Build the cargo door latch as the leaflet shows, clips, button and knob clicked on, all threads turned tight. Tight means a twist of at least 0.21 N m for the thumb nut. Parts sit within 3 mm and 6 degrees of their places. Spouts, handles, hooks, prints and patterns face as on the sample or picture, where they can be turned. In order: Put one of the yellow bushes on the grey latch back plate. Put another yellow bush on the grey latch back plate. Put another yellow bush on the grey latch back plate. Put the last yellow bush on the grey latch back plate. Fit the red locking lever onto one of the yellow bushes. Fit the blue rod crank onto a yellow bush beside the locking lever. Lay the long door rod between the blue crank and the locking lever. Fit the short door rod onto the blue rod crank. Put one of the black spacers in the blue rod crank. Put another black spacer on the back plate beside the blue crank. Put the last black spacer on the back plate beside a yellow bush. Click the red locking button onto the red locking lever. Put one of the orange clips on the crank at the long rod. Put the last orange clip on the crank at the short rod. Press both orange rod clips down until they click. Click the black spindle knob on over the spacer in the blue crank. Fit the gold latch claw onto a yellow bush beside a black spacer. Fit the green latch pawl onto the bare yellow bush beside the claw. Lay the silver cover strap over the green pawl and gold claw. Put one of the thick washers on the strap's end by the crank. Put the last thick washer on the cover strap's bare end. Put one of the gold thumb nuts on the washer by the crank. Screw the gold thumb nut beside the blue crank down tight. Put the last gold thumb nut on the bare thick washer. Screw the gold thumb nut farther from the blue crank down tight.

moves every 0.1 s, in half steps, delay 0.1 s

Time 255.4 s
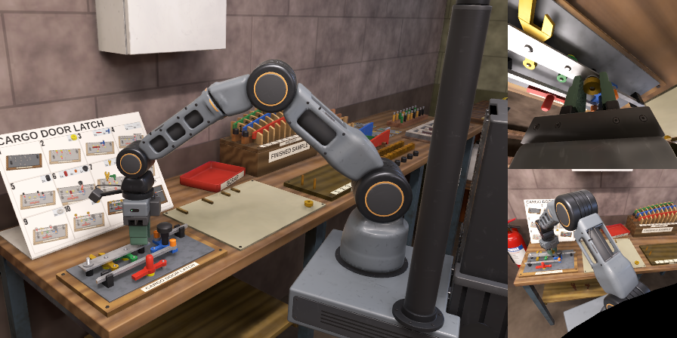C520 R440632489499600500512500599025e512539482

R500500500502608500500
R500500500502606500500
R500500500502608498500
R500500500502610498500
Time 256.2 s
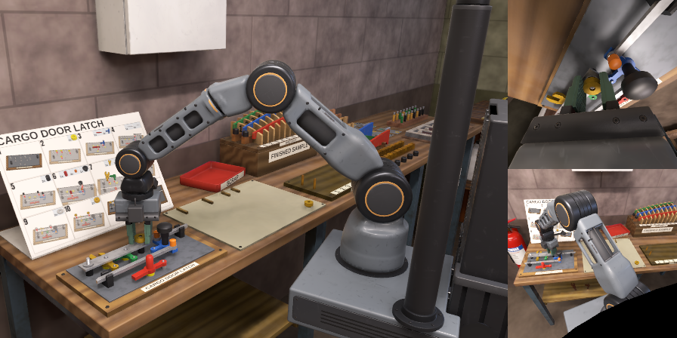C520 R440632489500600501599500489025e512539482

R500500500500608498500
R500500500500608498500
R500500500500606498500
R500500500500584498500
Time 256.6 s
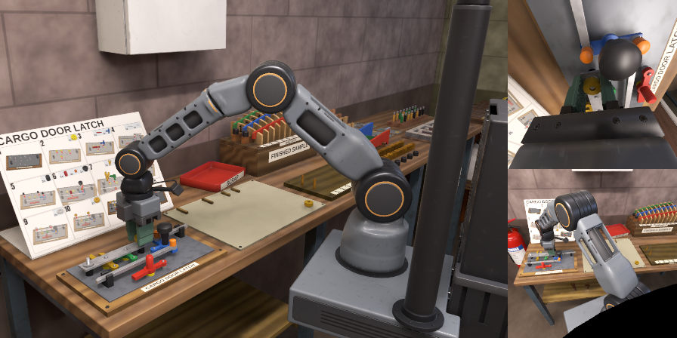C520 R440632489500600500564500423025e512539482

R500500500500544498500
R500500500500514498500
hold
hold
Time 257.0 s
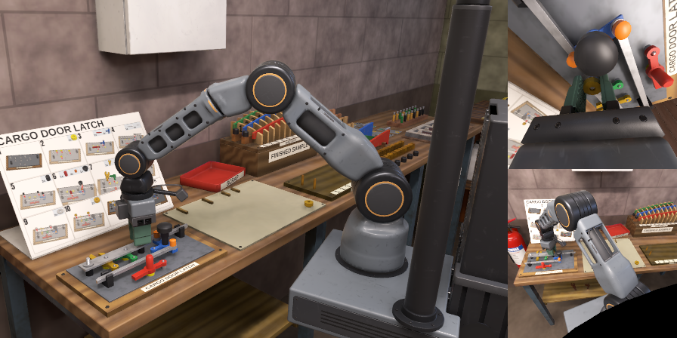C520 R440632489501600500547500412025e512539482

R500500500500524500500
R500500500500544500500
R500500500500536500500
hold
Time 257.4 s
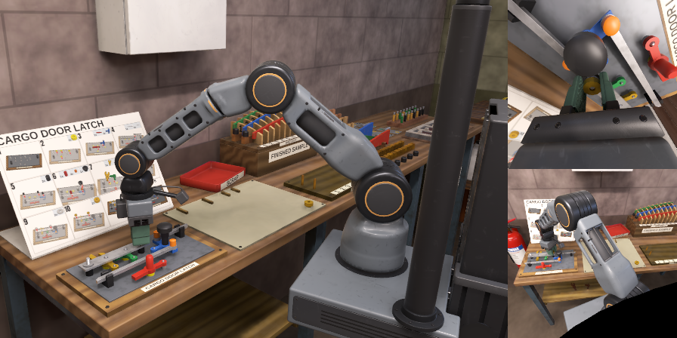C520 R440632489501600500530500404025e512539482

hold
hold
R500500500500502500510
R500500500500502500508
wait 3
